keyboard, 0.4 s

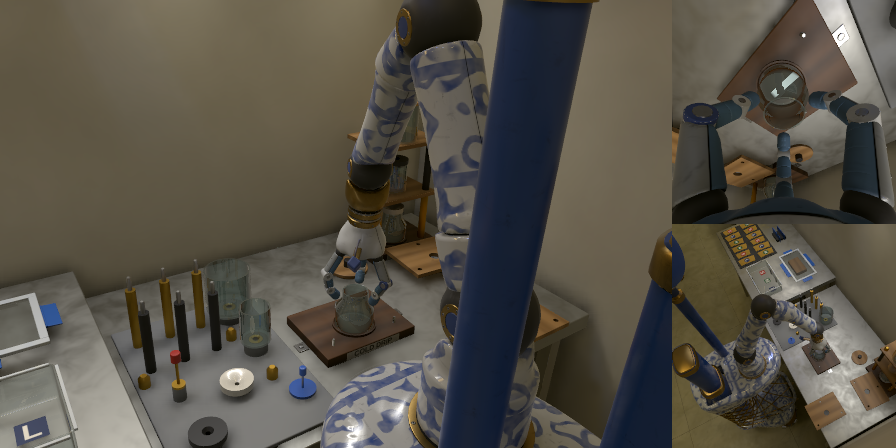R 55 576 915, -4 100 8, -76 -8 64, 63, tips 0 -40 146, 34 20 146, -34 19 147. Base. Camera 676, 1 43 90, 100 -3 0

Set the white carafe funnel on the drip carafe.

> a41 r44 s37 k1 e4 z6 thumb 0 -2 0 index 2 1 0 middle -3 2 0
